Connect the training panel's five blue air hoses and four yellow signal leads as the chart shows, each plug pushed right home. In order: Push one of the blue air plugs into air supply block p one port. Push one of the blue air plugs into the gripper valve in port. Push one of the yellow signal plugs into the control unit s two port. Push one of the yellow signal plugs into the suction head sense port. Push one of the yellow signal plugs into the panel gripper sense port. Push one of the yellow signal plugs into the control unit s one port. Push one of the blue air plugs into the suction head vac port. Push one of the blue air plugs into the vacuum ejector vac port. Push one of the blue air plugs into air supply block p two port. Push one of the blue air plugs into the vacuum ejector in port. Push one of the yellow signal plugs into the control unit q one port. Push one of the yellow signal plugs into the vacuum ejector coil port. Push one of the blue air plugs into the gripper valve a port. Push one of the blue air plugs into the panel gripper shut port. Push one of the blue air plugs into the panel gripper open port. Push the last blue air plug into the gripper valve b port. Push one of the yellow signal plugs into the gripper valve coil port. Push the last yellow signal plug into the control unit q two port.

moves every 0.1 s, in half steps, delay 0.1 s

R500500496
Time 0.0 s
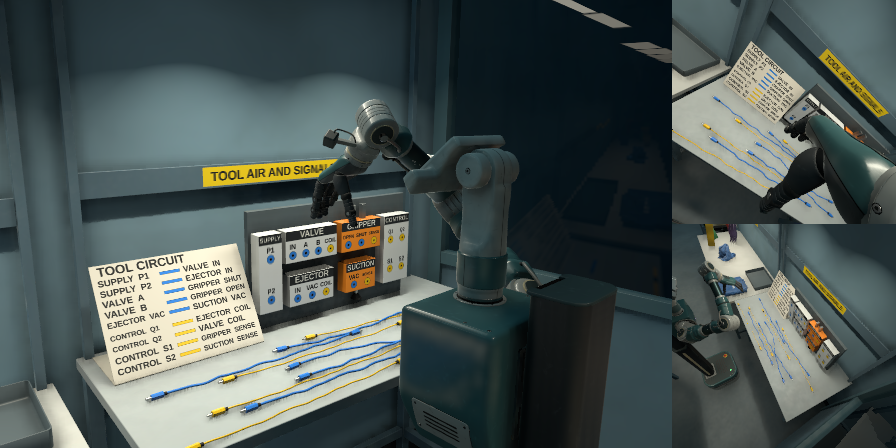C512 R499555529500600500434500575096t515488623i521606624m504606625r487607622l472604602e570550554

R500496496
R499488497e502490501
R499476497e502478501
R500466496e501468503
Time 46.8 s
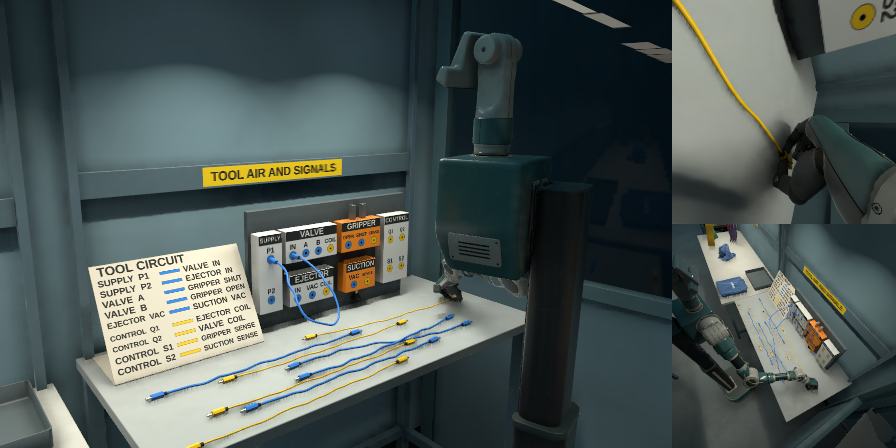C512 R607664707549583527446504584002t517534606i518559607m506543573r490540565l479539559e625607598

R501450496501494498500m500500497r500500497
R498444496499476494500t501514493i503486493m500500497r500500497l501501497
R494452494498458492500t500509495i502490495m500500497r500500497
R492468494497446491500t499510495m500500497r500500497l500500498
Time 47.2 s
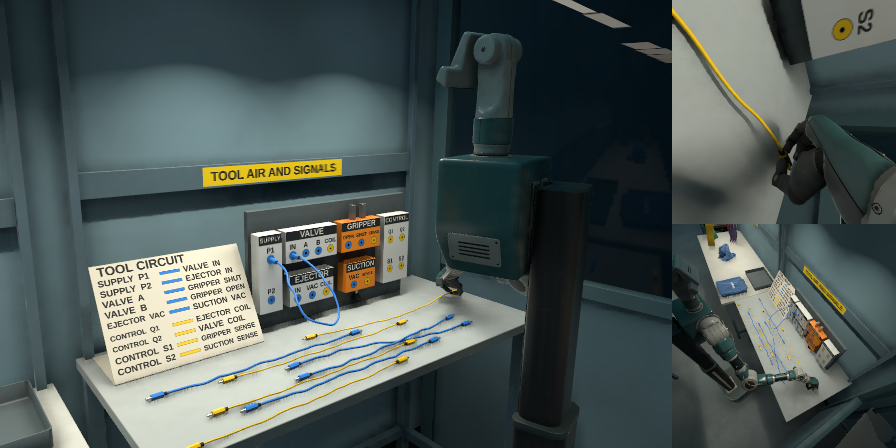C512 R607656707549582530440506580002t519534606i518559608m507543569r490540561l479539556e630604598

R488478492495442489500t500512493i503488493m500500497l500500498e559444523
R481478492495440489500t501514492i503486492m500500497r500501497l500500498e551438529
R469476492497438491500t501516491i501485490m500500497l500501498
R459470492498438489500t502517490i500483489m500501498
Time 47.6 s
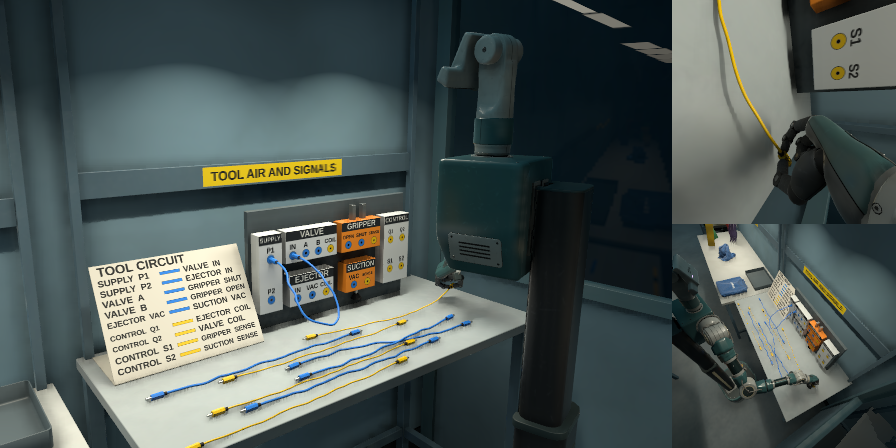C512 R603650706539579547414514549001t517535606i522558608m507543565r490540558l479540553e643593602

R453470491498438489500t503520488i504481487r499501499l500501499
R453472491495438489500m500501499l500501499e497456537
R457476493495438489500m500501499r500501499
R460480495497438491500r500502499
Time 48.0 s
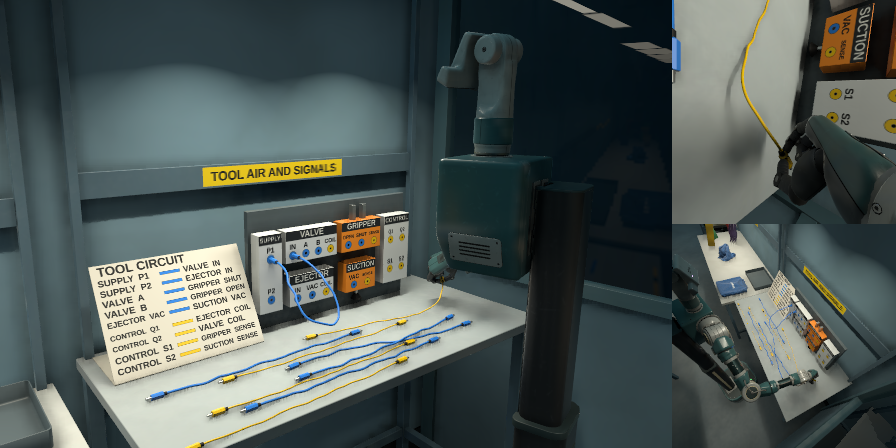C512 R593645705522577559403523506002t517534606i518559608m507544563r490542556l478541551e647581609

R463484497497438491500
R462486499497440491500
R457486503498442489500
R441490509498454492500
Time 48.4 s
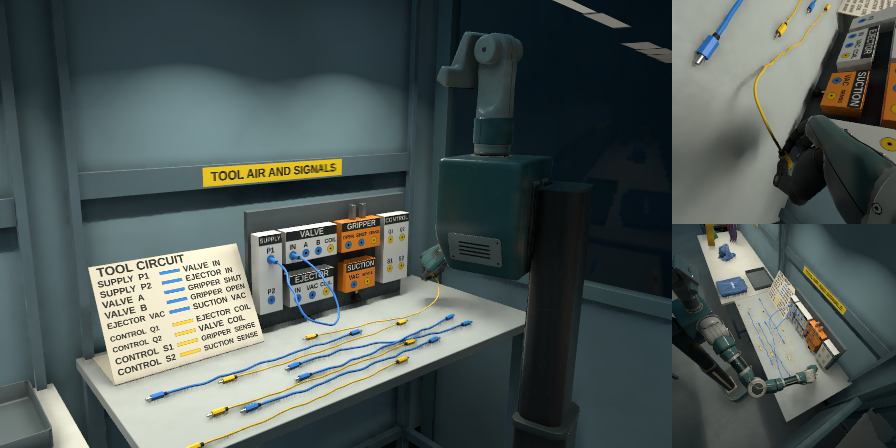C512 R584642706500578563412530463002t517534606i518559608m507545562r490543556l478541551e640579616

R426492514499470494500
R435496512498484496500t503518489i504482488
R454496508t502514492i503486491m500500499r500500499l500501500
R477496502t501509495i502490494l500501499
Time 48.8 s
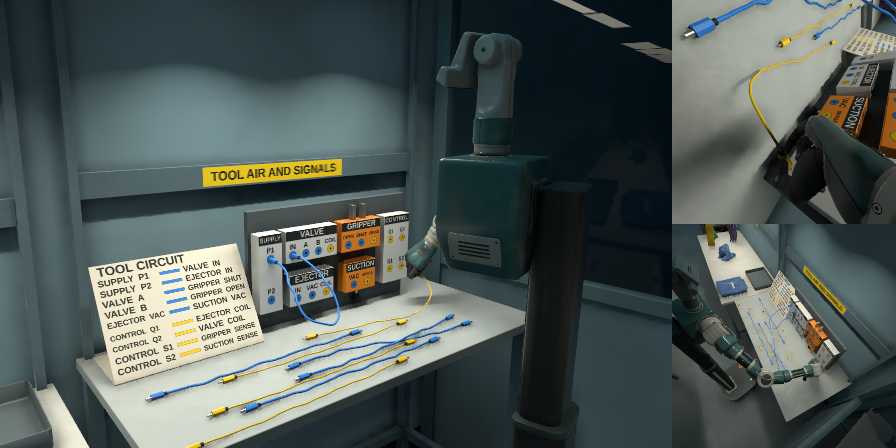C512 R570641709489579560426533442002t518534607i518558608m507545562r490543556l478541551e625581622

R491496499
hold
Ri502491494m500500501l500500501
hold
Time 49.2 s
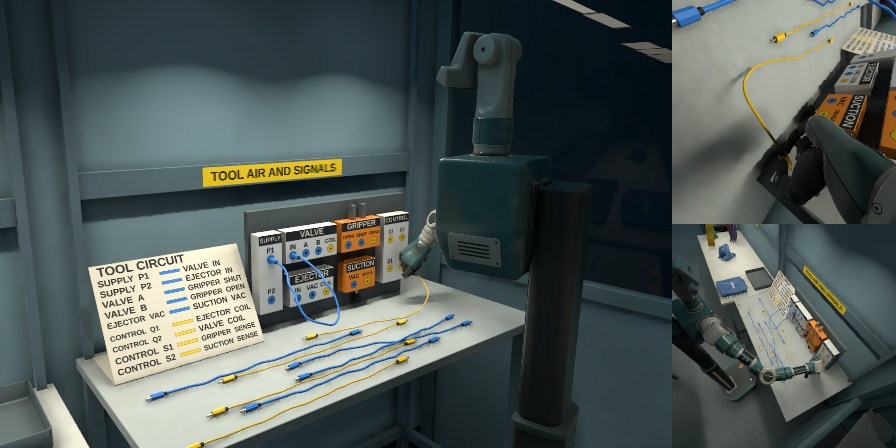C512 R567640710489579560426533442003t518534606i518558608m507545562r490543555l478542550e622581624

hold
R501498496
hold
R502498494
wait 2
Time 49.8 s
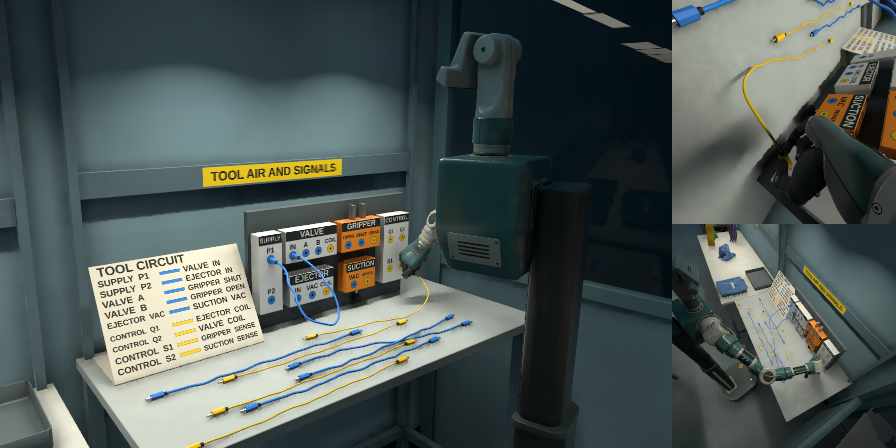C512 R567641709489579560426533442003t518534606i518558608m507545562r490543555l478542551e622581623

R501496496
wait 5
R497490501502498501500
R494482506502496501500
R493480507502496501500
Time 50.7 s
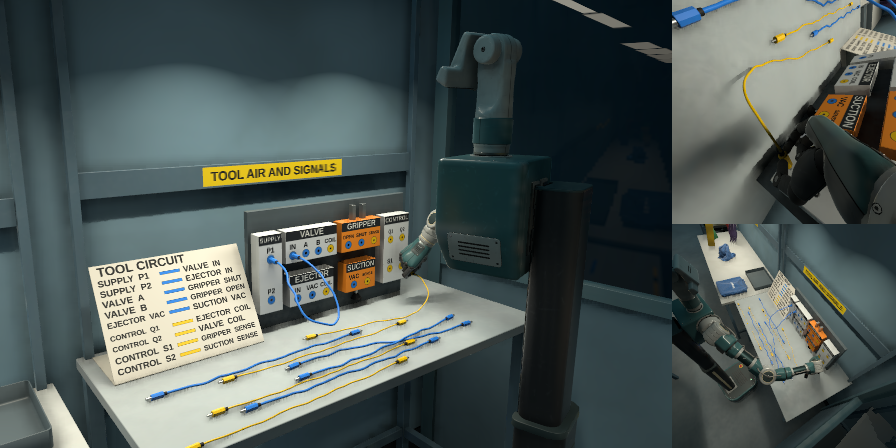C512 R567640710488579560426533442003t518534606i518558608m507545562r490543555l478542551e622581624

R493482507
R493488507502498501500
R491492506
R492498504503498502500
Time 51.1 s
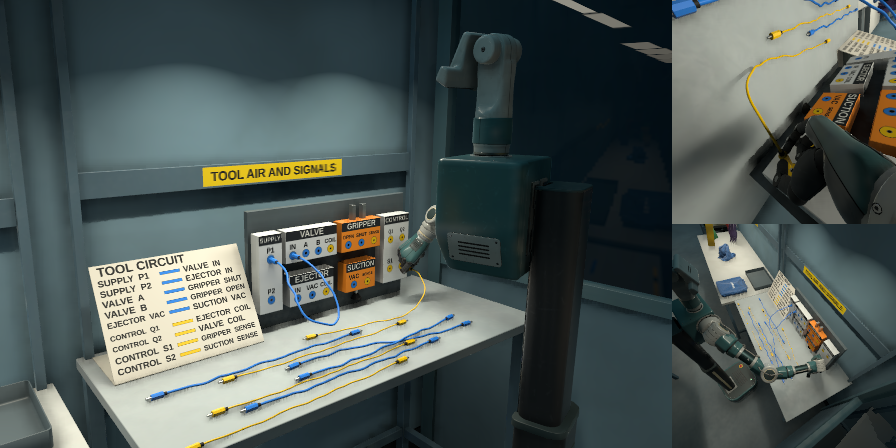C512 R565637712486578561427533440003t518534606i518558608m507545562r490543555l478542551e619580625

R494498506505498503500
hold
Rt501511495i502489493r500500501
Rt501513494i503487492
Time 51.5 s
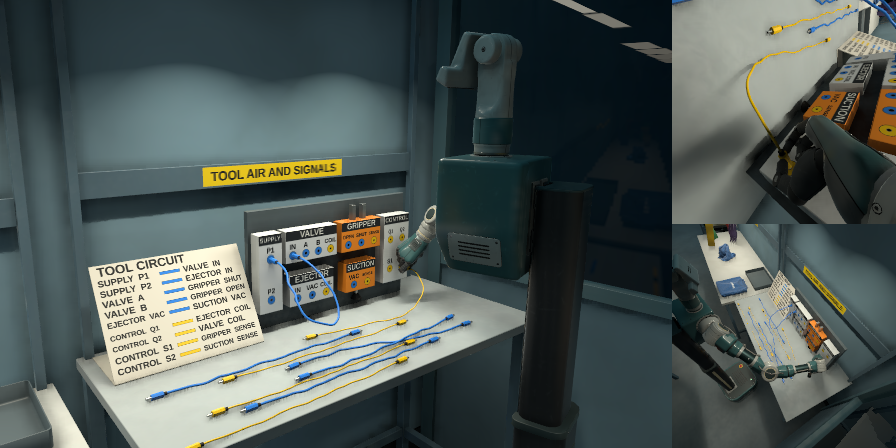C512 R564637714484577562427533440003t518534606i518558608m507545562r490543555l478542551e617580625

Rt501515493i503485491
Rt502517491i504483489
R498496499507498504500t502520488i504481487
R497496501519494515500
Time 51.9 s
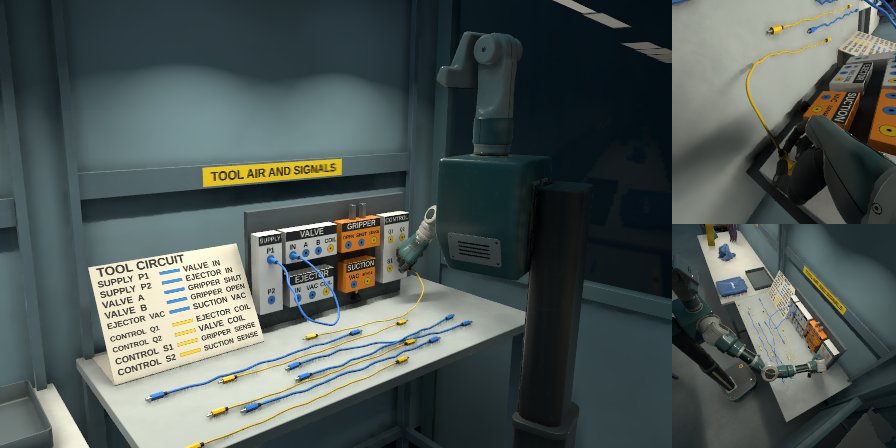C512 R564637714484577562427533440003t518534606i519558608m507545562r490543556l478542551e617580626

R498496503526490519500
R497494505519492515500t501519489i504482488
R491492511510496507500t500515492i502485491
R487492516t500517491i503483490
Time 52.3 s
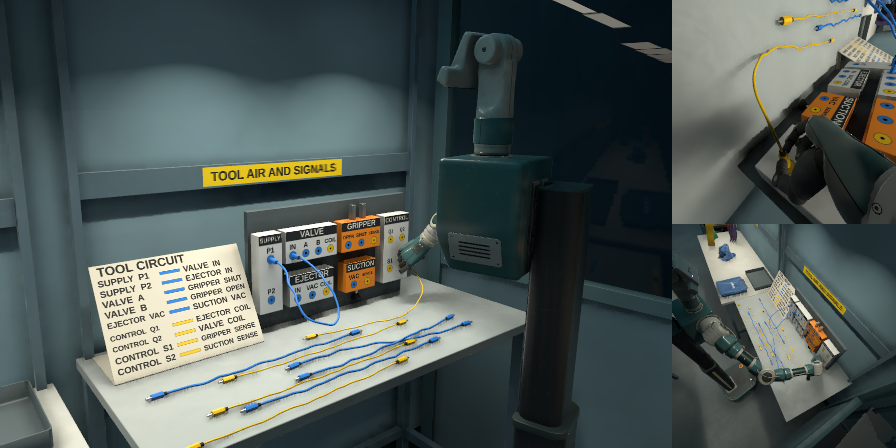C512 R563636714473566570427534440003t519534606i519558608m507545562r490543556l478542551e621583622

R487494516502500501500t501519490i504482488
Rt501519489i503481487
hold
hold
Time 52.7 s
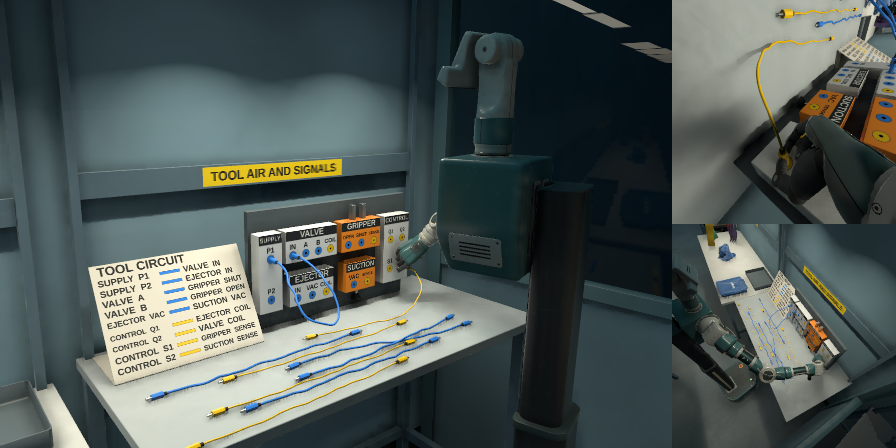C512 R562636716472565571427534440003t519534606i518558608m507545562r490543556l478542551e618583623

hold
R503498495
R508498488
R509500487t500518490i504482488
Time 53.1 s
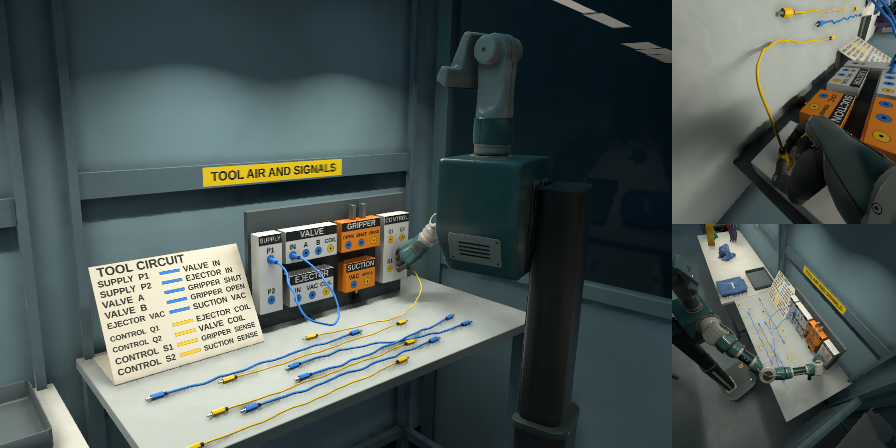C512 R562636716472564571427534440003t519534606i518558608m507545562r490543556l478542551e619583623

Rt500518489i504482487
Rt501520488i504481486
hold
R504498491t502519488
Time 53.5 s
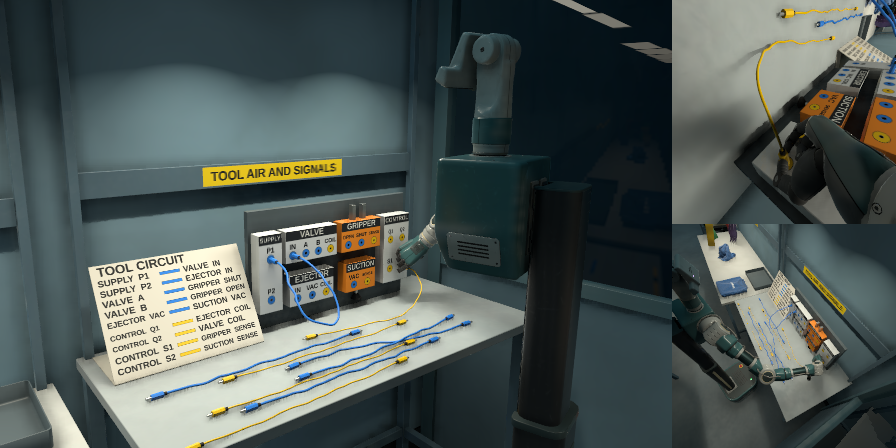C512 R562636716472564571427534441002t517534606i519558608m507545562r490543556l478542551e621584622

hold
hold
hold
hold
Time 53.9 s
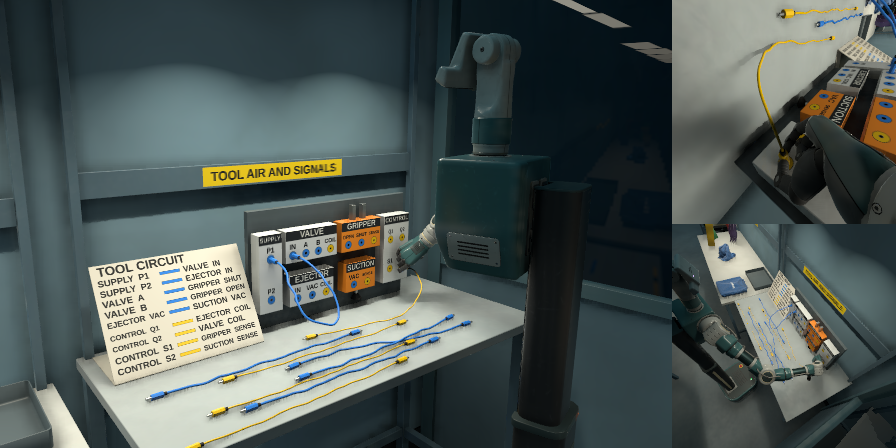C512 R562636716472564571427534441002t517534606i519558608m507545562r490543556l478542551e621584622

hold
hold
R503498492t502515492i502485490
Rt501505498i501494497
R500498493t500499500i499500500
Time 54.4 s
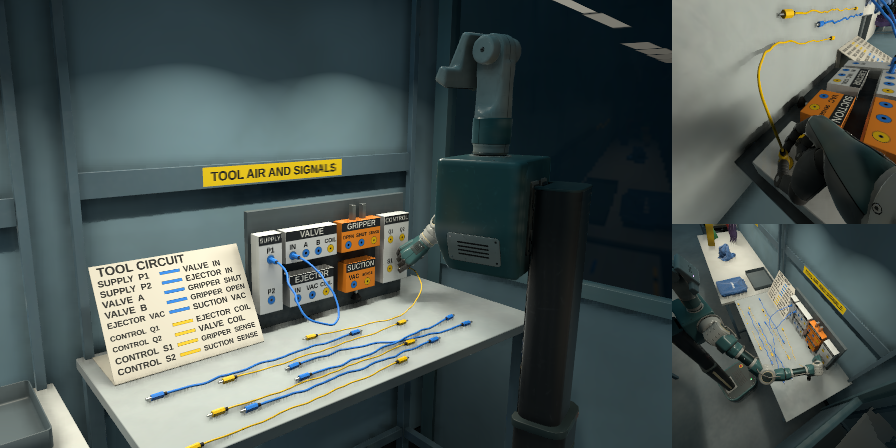C512 R562636716472564571427534441002t517535606i519558608m507545562r490543556l478542551e621584622

R503496492t500498500i499502500
R511480483t500498500
R518462466497504501500t500497500i500502499
R510454444487518506500t500495500i500506499m500499502r500499501l500499501
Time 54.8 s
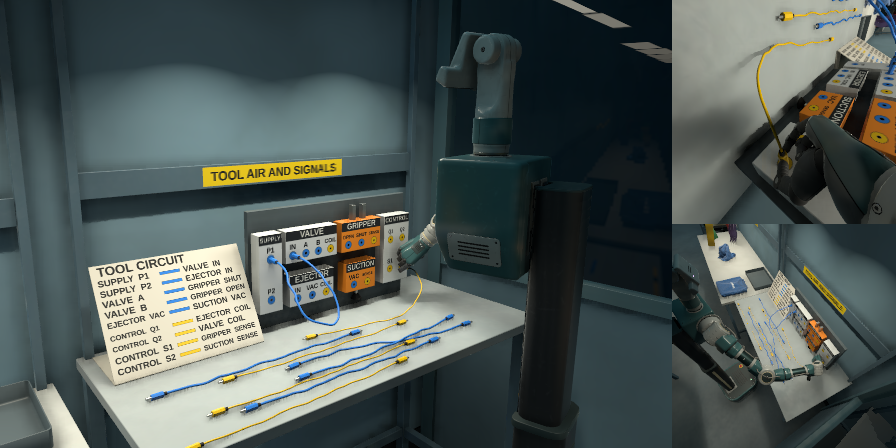C512 R563635715472565571427534440005t516533606i519560609m507545562r490543556l478542551e623583622

R495456425475532510500t500495500i499508500m500499506r500499502l501498504
R480460415465540513500t501496500i499505500r500498506l501499503
R469466410461544515500i499502500m500500506r500499504l501498505e548478486
R457476409460546514500m500500506r500499507l500500503
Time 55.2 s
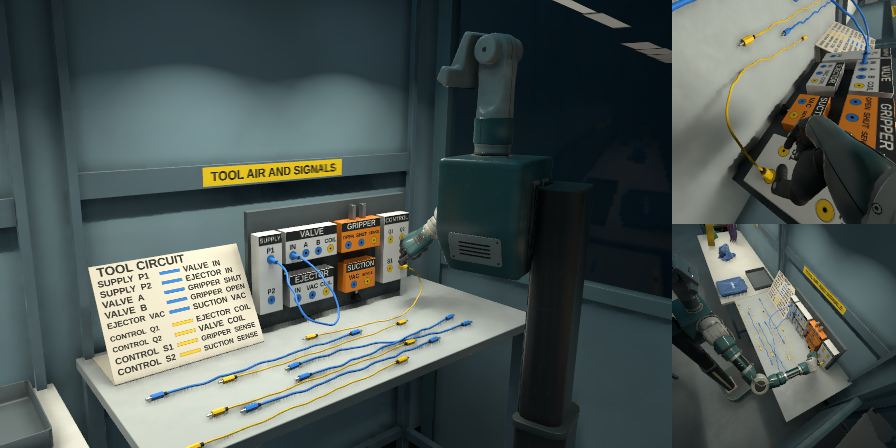C512 R563626700482574564415520452014t516527606i518567608m507544568r490542559l478541554e638580617

R446486407460548514500l500500503
R431498404458548516500m500500503r500499503l500500502
R418506403458546516500r500500501
R412516405458546516500
